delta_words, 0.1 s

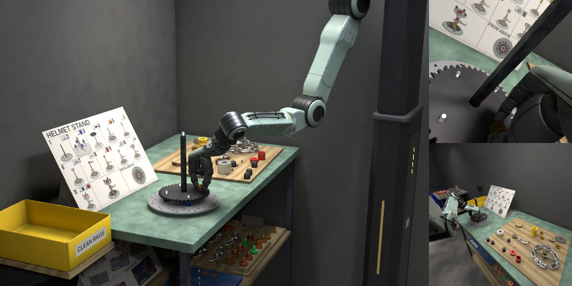R -48 698 1962, -4 100 3, -67 -5 74, 6, tips 19 38 148, 22 74 150, 8 52 84, -13 49 74. Camera 763, 0 27 96, 100 0 0

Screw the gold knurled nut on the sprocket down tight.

R right 2 down 1 away 2 tipaway 1 cw 12 close 6t505538483i506464482m500500496r500500498
